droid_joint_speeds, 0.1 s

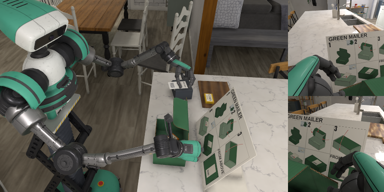R joints 53 19 -26 64 60 -63 15, 658 -105 194, -4 58 -81, 99 14 5, 24, tips 15 27 124, 24 66 126, 7 66 125, -10 41 66, -22 39 59. L joints 38 31 -8 96 46 -76 40, 600 231 260, 17 -55 -82, -97 -24 -5, 28, tips 15 -25 124, 23 -68 126, 6 -69 125, -10 -40 67, -21 -40 59. Torso joints 404. Base. Camera 629 -768 961, -18 77 -62, 97 23 0

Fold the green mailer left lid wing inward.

[0.00, 0.00, 0.00, 0.01, 0.00, 0.00, 0.00, 0.74, 0.000, 0.000, 0.000, 0.000, 0.000, 0.000, 0.000, 0.000, 0.000, 0.000, 0.000, 0.000, 0.000, 0.000, 0.000, 0.02, -0.01, 0.02, -0.40, 0.31, 0.13, -0.53, 0.71, 0.000, 0.000, 0.000, 0.000, 0.000, 0.000, 0.000, 0.000, 0.000, 0.000, 0.000, 0.000, 0.000, 0.000, 0.000, 0.000, 0.000, 0.000, 0.00]
